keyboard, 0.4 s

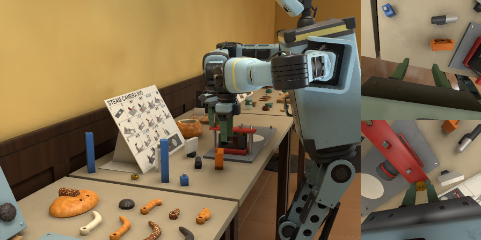R 135 392 1667, 0 100 0, -72 0 -69, 25. L 156 378 1402, 1 100 0, 38 0 92, 59. Base. Camera 1376, 0 22 97, 100 2 0

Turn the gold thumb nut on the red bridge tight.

R> s1 e48 x25
